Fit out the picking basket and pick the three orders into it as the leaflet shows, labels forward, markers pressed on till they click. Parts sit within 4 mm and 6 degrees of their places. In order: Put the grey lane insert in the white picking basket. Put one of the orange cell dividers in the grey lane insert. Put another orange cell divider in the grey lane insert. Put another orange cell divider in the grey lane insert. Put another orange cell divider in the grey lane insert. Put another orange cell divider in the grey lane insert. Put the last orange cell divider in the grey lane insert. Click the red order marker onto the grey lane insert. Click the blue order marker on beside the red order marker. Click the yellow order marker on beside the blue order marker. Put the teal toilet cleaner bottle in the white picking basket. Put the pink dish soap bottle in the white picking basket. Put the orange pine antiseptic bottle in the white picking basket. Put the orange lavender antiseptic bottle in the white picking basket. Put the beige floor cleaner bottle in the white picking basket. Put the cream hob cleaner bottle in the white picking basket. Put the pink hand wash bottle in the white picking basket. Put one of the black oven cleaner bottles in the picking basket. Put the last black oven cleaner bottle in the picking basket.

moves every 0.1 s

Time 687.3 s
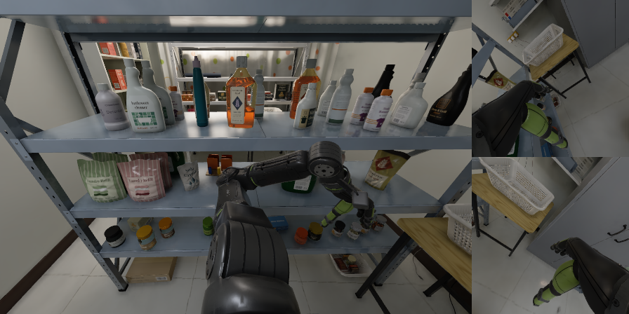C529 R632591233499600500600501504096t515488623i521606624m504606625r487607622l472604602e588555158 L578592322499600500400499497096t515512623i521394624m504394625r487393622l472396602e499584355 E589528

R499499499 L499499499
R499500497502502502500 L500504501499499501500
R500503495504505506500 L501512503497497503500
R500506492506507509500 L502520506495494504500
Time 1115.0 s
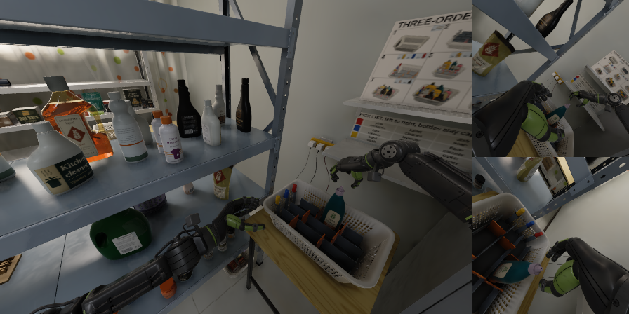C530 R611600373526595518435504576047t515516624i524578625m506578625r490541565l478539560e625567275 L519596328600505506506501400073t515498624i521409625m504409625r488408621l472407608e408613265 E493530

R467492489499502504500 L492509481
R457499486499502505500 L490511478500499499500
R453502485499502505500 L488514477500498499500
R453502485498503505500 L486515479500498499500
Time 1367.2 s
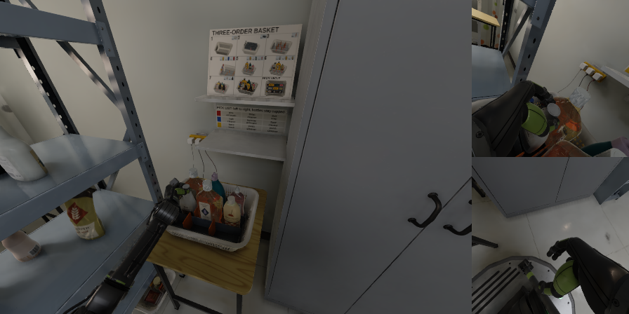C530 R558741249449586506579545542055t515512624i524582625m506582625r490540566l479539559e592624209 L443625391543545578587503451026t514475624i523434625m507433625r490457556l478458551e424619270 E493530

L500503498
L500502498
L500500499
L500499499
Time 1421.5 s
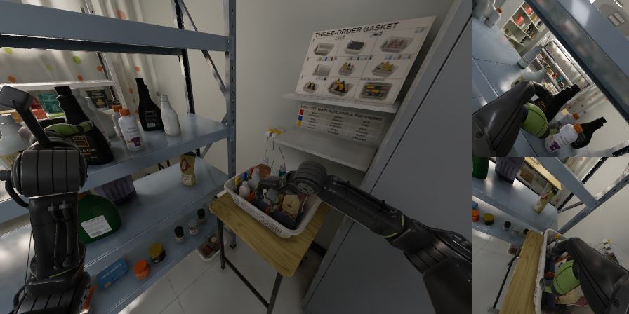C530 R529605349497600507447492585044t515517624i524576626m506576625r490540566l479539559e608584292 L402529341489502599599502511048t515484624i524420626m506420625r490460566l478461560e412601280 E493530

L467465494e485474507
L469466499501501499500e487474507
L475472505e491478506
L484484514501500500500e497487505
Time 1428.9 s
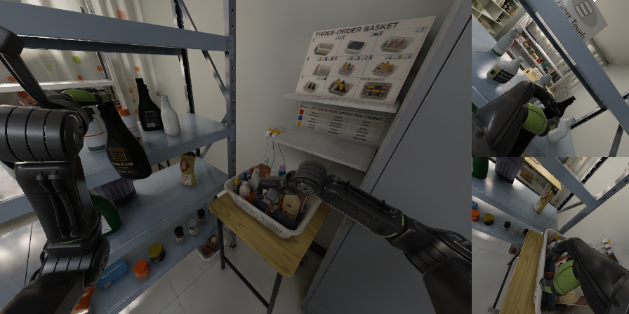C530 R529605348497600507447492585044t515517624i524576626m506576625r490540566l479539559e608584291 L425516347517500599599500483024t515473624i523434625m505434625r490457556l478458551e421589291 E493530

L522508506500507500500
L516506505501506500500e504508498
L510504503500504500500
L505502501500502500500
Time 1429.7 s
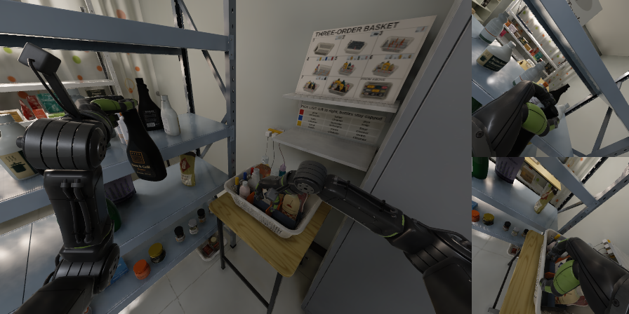C530 R529605348497600507447492585044t515517624i524576626m506576625r490540566l479539559e608584291 L434520350526500597597500474024t515473624i523434625m505434625r490457556l478458551e425593291 E493530

hold
hold
L498498497
hold
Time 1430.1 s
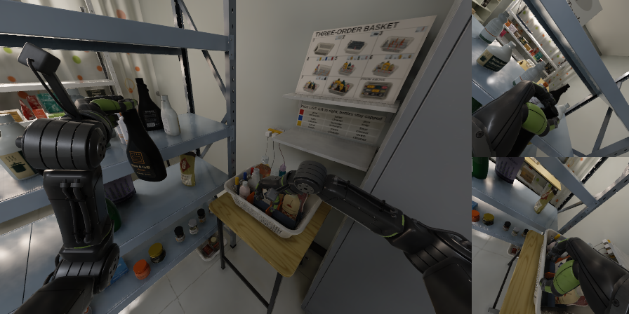C530 R529605348496600507447492585044t515517624i524576626m506576625r490540566l479539559e608584291 L434520350526500597597500474024t515473624i523434625m505434625r490457556l478458551e424593290 E493530

L499498498
hold
hold
hold
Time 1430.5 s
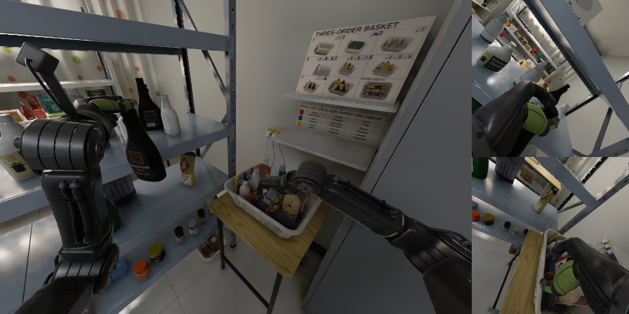C530 R529605348497600507447492585044t515517624i524576626m506576625r490540566l479539559e608584291 L433520350526500597597500474024t515473624i523434625m505434625r490457556l478458551e424593290 E493530

B500500498
B500500495
B500499492
Lt504482495m500509496 B500499490
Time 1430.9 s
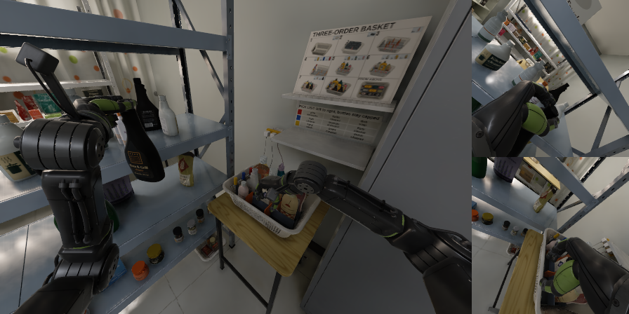C530 R529605348497600507447492585044t515517624i524576626m506576625r490540566l479539559e608584291 L433520350526500597597500474024t515473624i523434625m505434625r490457556l478458551e425593290 E493530

B500499488
B500499486
B500499485
B501499484
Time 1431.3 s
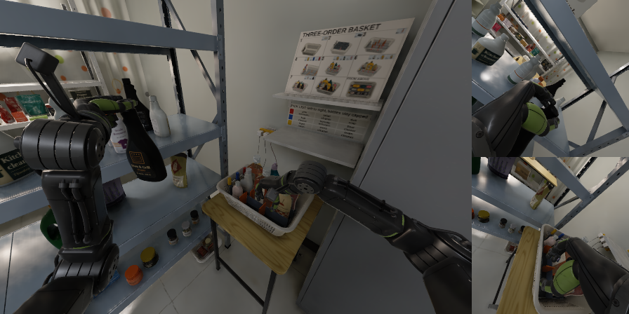C530 R529605348496600507447492585044t515517624i524576626m506576625r490540566l479539559e608584291 L433520350526500597597500474024t515473624i523434625m505434625r490457556l478458551e424593290 E493530

B501499484
B500499483
B500499484
B500499485
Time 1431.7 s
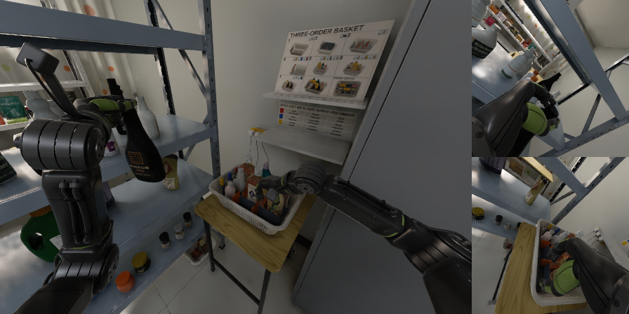C530 R529605348496600507447492585044t515517624i524576626m506576625r490540566l479539559e608584291 L433520350526500597597500474024t515473624i523434625m505434624r490457556l478458551e424593290 E493530

B500499486
B500499488
B500499490
B500500492
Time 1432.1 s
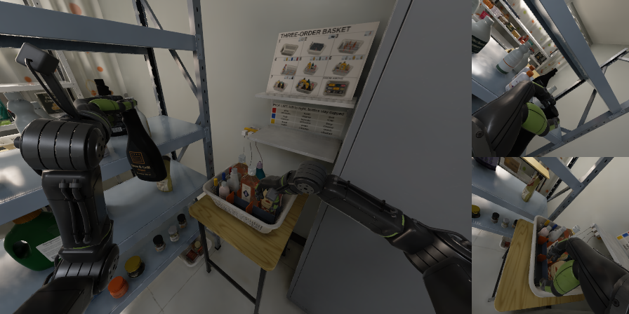C530 R529605348496600507447492585044t515517624i524576626m506576625r490540566l479539559e608584291 L433520350526500597597500474024t515473624i523434625m505434624r490457556l478458551e424593290 E493530

B500500495
B500500498
B500500499
B500500497
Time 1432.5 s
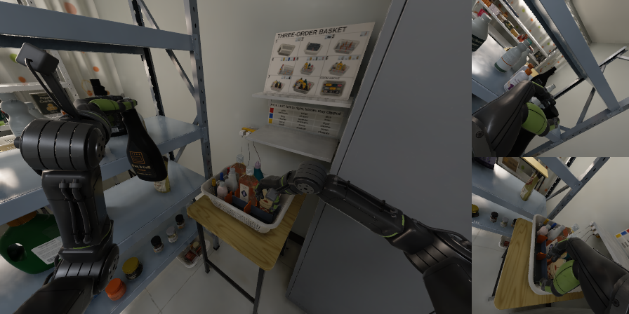C530 R529605348496600507447492585044t515517624i524576626m506576625r490540566l479539559e608584291 L433520350526500597597500474024t515473624i523434625m505434624r490457556l478458551e424593290 E493530

B501499494
B501499492
B500499490
Lm501507497 B500499488
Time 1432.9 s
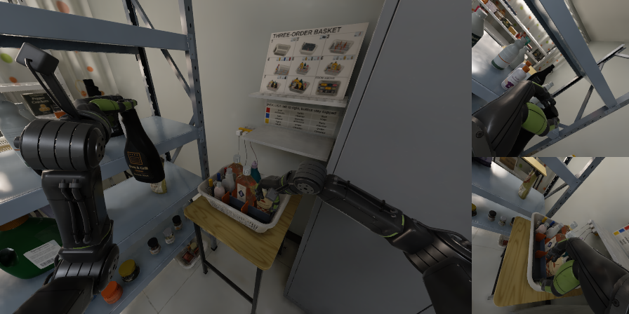C530 R529605348497600507447492585044t515517624i524576626m506576625r490540566l479539559e608584291 L433520350526500597597500474024t515473624i523434625m505434624r490457556l478458551e424593290 E493530

B500499486
B500499485
B500499484
B500499484
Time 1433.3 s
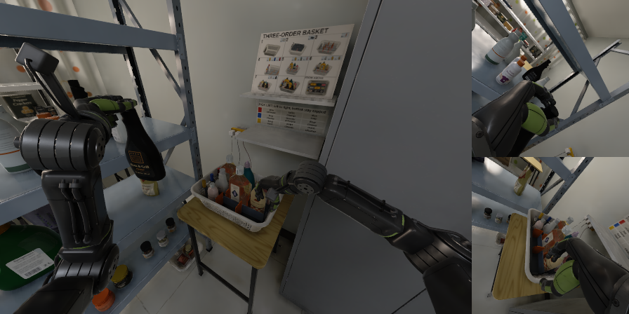C530 R529605348496600507447492585044t515517624i524576626m506576625r490540566l479539559e608584291 L433520350526500597597500474024t515473624i523434625m506434624r490457556l478458551e424593290 E493530

B500499484
B501499484
B501499485
B500499486
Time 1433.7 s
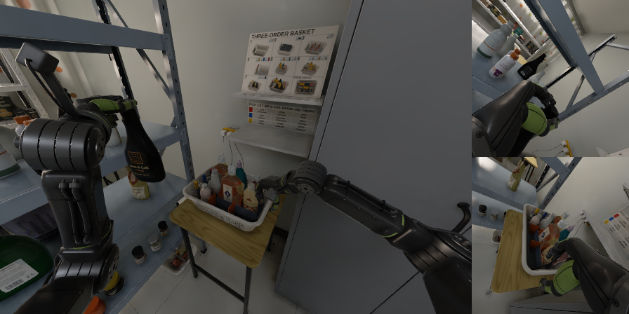C530 R529605348496600507447492585044t515517624i524576626m506576625r490540566l479539559e608584291 L433520350526500597597500474024t515473624i523434625m506434624r490457556l478458551e424593291 E493530

B500499488
B500500490
B500500493
B500500495
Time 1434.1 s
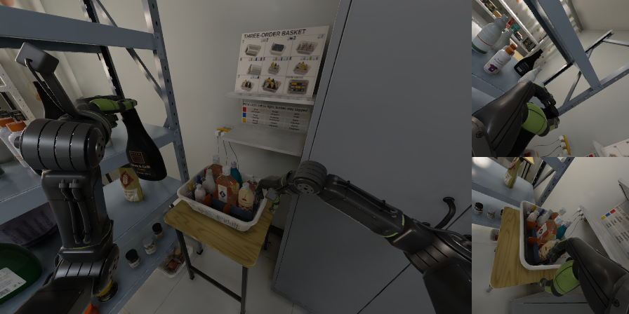C530 R529605348496600507447492585044t515517624i524576626m506576625r490540566l479539559e608584291 L433520350526500597597500474024t515473624i523434625m506434624r490457556l478458551e424593290 E493530

hold
B500500498
B500499497
B500499495
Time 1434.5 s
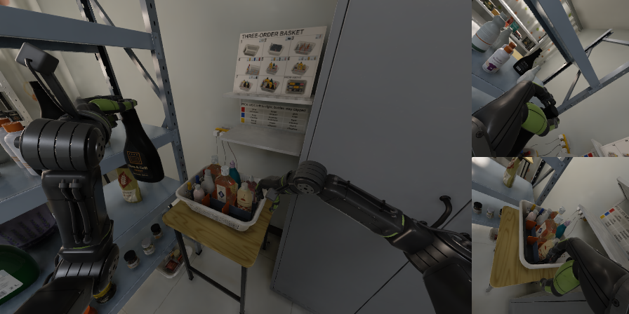C530 R529605348497600507447492585044t515517624i524576626m506576625r490540566l479539559e608584291 L433520350526500597597500474024t515473624i523434625m506434624r490457556l478458551e425593290 E493530

B500499492
B500500490
B500500488
B500499486
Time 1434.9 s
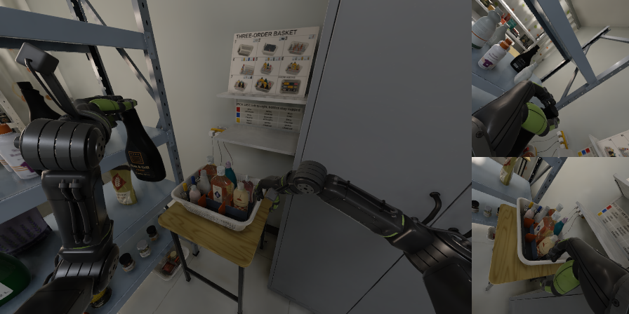C530 R529605348496600507447492585044t515517624i524576626m506576625r490540566l479539559e608584291 L433520350526500597597500474024t515473624i523434625m506434624r490457556l478458551e424593290 E493530

B501499485
B501499484
B500499484
B500498483
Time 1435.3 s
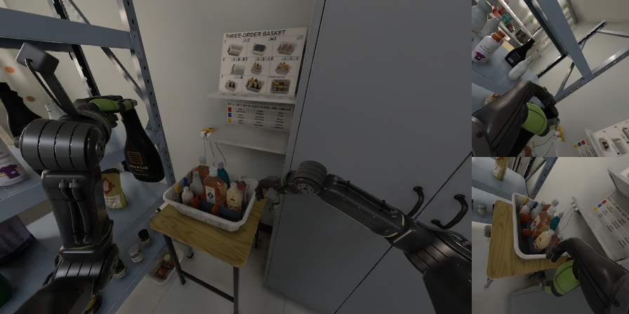C530 R529605348497600507447492585044t515517624i524576626m506576625r490540566l479539559e608584291 L433520350526500597597500474024t515473624i523434625m506434624r490457556l478458551e424593290 E493530

B500499484
B500499485
B500499486
B500499487
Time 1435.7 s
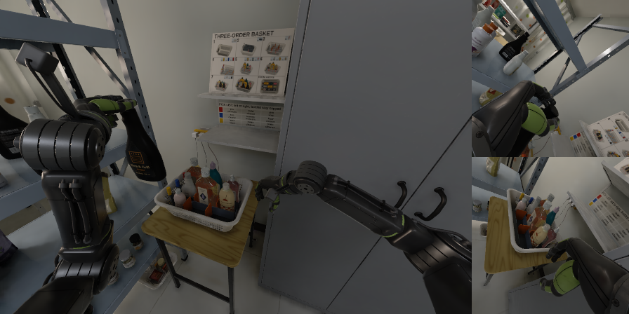C530 R529605348496600507447492585044t515517624i524576626m506576625r490540566l479539559e608584291 L433520350526500597597500474024t515473624i523434625m506434624r490457556l478458551e424593291 E493530

B500499490
B501499492
B501500494
B500500496
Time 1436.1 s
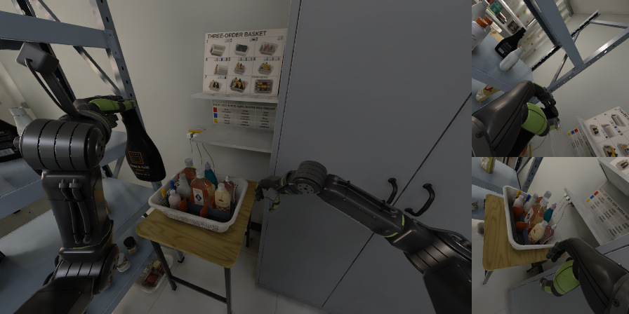C530 R529605348496600507447492585044t515517624i524576626m506576625r490540566l479539559e608584291 L433520350526500597597500474024t515473624i523434625m506434624r490457556l478458551e424593290 E493530

hold
B500500498
B500500496
B500500493
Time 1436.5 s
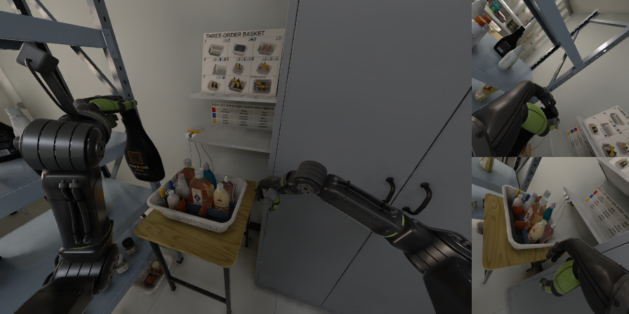C530 R529605348497600507447492585044t515517624i524576626m506576625r490540566l479539559e608584291 L433520350526500597597500474024t515473624i523434625m506434624r490457556l478458551e425593291 E493530

B500499491
B500499489
B500499487
B500499485
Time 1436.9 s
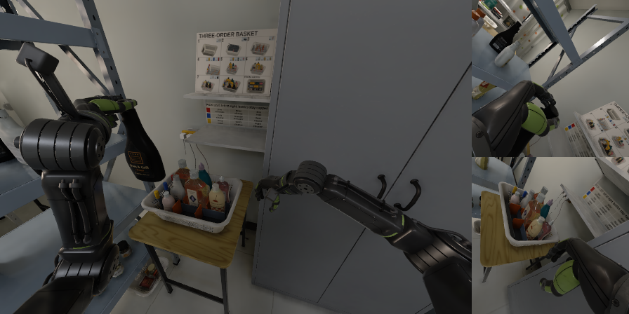C530 R529605348497600507447492585044t515517624i524576626m506576625r490540566l479539559e608584291 L433520350526500597597500474024t515473624i523434625m506434624r490457556l478458551e424593290 E493530

B501499484
B501499484
B500499484
Lt505481494m499507498 B500499484
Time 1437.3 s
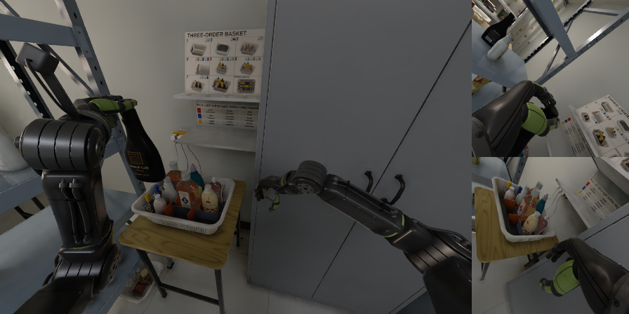C530 R529605348497600507447492585044t515517624i524576626m506576625r490540566l479539559e608584291 L433520350526500597597500474024t515473624i523434625m506434624r490457556l478458551e425593290 E493530

B500499484
B500499485
B500499486
B500499488
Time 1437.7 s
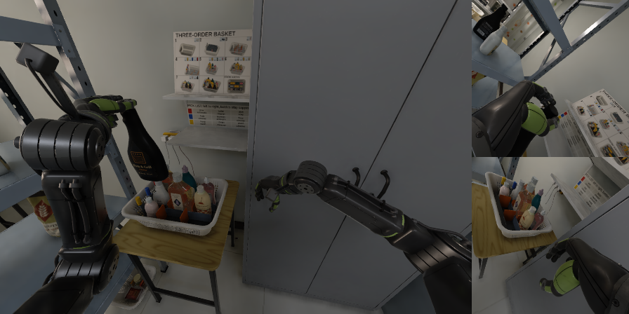C530 R529605348496600507447492585044t515517624i524576626m506576625r490540566l479539559e608584291 L433520350526500597597500474024t515473624i523434625m505433625r490457556l478458551e424593290 E493530

B500499490
B501499493
B501500495
hold
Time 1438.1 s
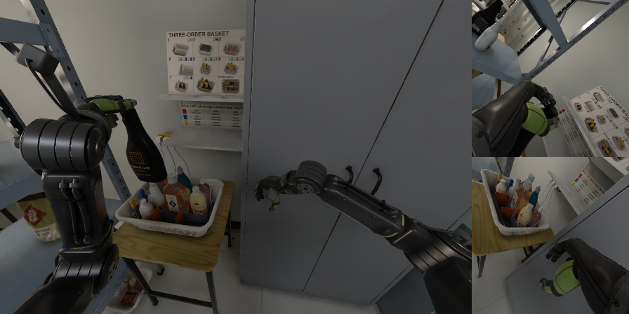C530 R529605348496600507447492585044t515517624i524576626m506576625r490540566l479539559e608584291 L433520350526500597597500474024t515472624i523434625m505433625r490457556l478458551e424593290 E493530

B500500498
B500500497
B500500495
B500499492
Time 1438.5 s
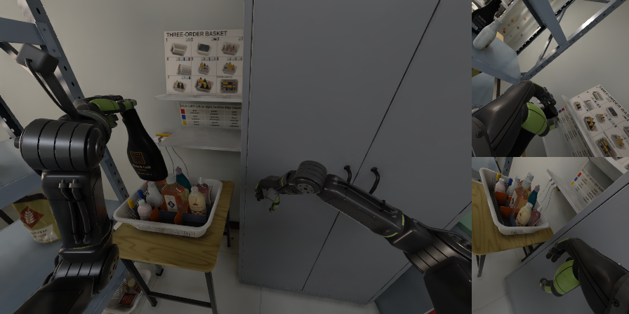C530 R529605348497600507447492585044t515517624i524576626m506576625r490540566l479539559e608584291 L433520350526500597597500474024t515472624i524434625m505433625r490457556l478458551e425593290 E493530

B500499489
B500499487
B500499486
Lt504483495 B500499484
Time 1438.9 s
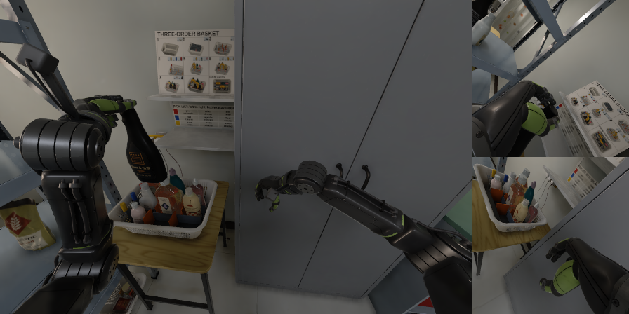C530 R529605348497600507447492585044t515517624i524576626m506576625r490540566l479539559e608584291 L433520350526500597597500474024t515472623i524434625m505433625r490457556l478458551e424593290 E493530

B500499484
B500499484
B500499484
B501499485
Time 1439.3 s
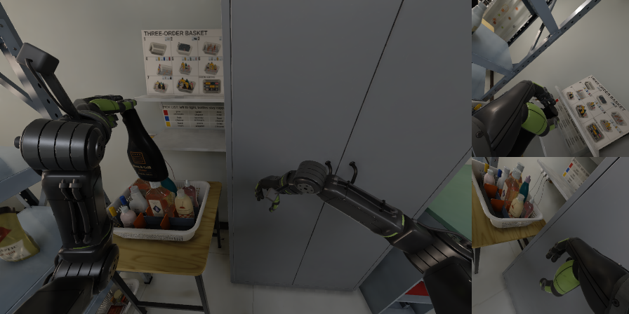C530 R529605348496600507447492585044t515517624i524576626m506576625r490540566l479539559e608584291 L433520350526500597597500474024t515472624i524434625m505433625r490457556l478458551e424593290 E493530

B501499486
B500499488
B500499491
B500499494
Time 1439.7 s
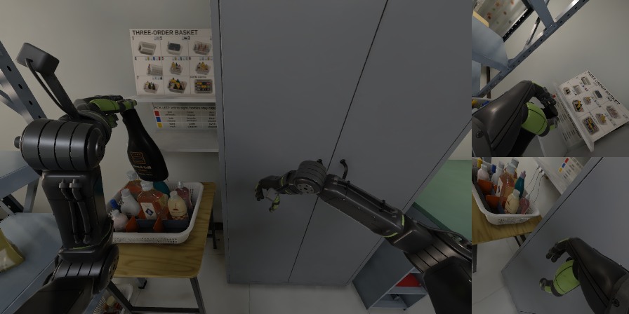C530 R529605348496600507447492585044t515517624i524576626m506576625r490540566l479539559e608584291 L433520350526500597597500474024t515472624i524434625m505433625r490457556l478458551e424593290 E493530

B500500496
hold
hold
hold
